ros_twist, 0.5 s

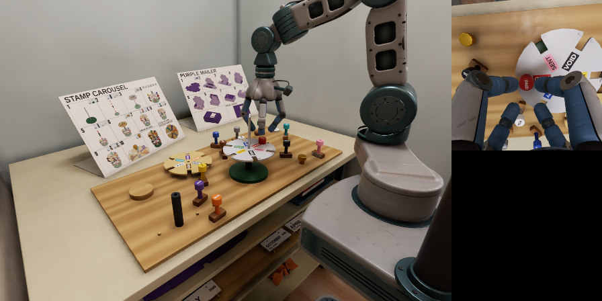R 475 -16 161, 1 1 -100, 72 69 1, 39, tips 0 -29 157, 28 0 158, 0 29 158, -28 0 157. Base. Camera -85 543 452, 73 -53 -43, -60 -80 -2

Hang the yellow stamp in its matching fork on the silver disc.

twist: {linear: {x: 0.101, y: 0.068, z: 0.097}, angular: {x: -0.01, y: -0.01, z: 0.76}}
gripper: {position: 0.039}
thumb: {thumb_x: 0.000, thumb_y: 0.000, thumb_z: 0.000}
index: {index_x: 0.000, index_y: 0.000, index_z: 0.000}
middle: {middle_x: 0.000, middle_y: 0.000, middle_z: 0.000}
ring: {ring_x: 0.000, ring_y: 0.000, ring_z: 0.000}
cmd_vel: {linear: {x: 0.000, y: 0.000}, angular: {z: 0.000}}
